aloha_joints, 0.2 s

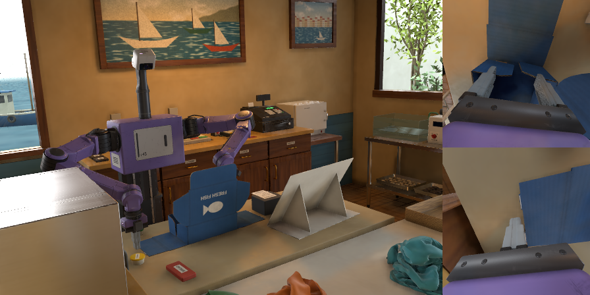R joints 86 60 66 110 -80 -77 75, 437 -258 25, 0 0 -100, 0 100 0, 0. L joints 102 47 59 113 -69 -79 -7, 449 181 93, 1 0 -100, 100 -5 1, 80. Torso joints 786. Base. Camera 1896 -823 726, -81 55 -20, 57 82 -5
[1.785, 0.824, 1.032, 1.966, -1.199, -1.376, -0.119, 0.85, 1.506, 1.046, 1.149, 1.927, -1.398, -1.342, 1.310, 0.00, 0.786, 0.000, 0.000, 0.000]

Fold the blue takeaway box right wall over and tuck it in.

[1.768, 0.814, 1.031, 1.945, -1.197, -1.368, -0.134, 0.85, 1.485, 1.027, 1.137, 1.903, -1.427, -1.309, 1.316, 0.00, 0.786, 0.000, 0.000, 0.000]
